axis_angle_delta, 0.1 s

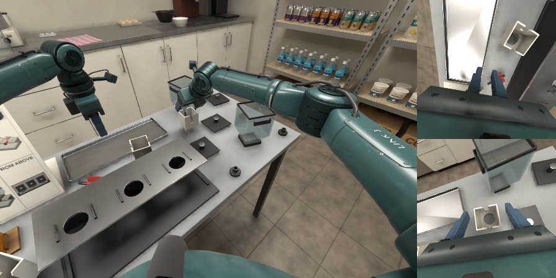R 714 -45 123, 59 26 -76, 41 -91 0, 80. L 576 229 148, -1 0 -100, -87 -49 0, 21. Base. Camera 112 -15 482, 73 -13 -67, -18 -98 0

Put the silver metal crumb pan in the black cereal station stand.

right position: 0.0 0.2 -2.5; rotation: -0.43 0.39 -0.81 0.7
left position: -0.1 0.3 -4.2; rotation: -0.07 -0.08 0.99 0.5
